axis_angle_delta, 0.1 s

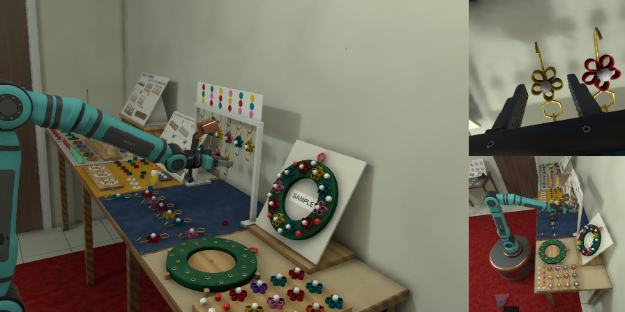R 860 60 186, 99 0 -16, 0 100 0, 56. Base. Camera 91 -1139 601, 54 80 -26, 84 -54 6

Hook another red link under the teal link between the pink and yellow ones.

position: -1.6 -0.1 -0.1; rotation: -0.05 0.88 0.47 2.1
base: 0.0 0.0 0.0
